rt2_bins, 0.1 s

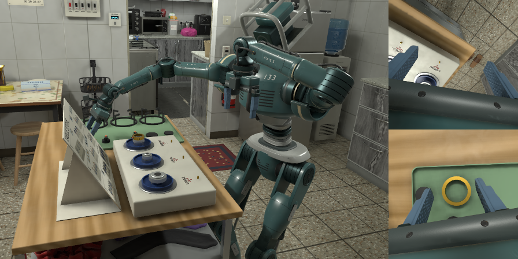R 602 -539 59, 51 -8 -86, -15 -99 0, 70. L 332 118 296, 0 0 -100, 0 100 0, 110. Base. Camera 1144 882 632, -59 -73 -35, -79 62 4

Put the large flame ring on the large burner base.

0 128 128 123 128 128 128 93 128 128 128 128 128 128 0 128 128 128
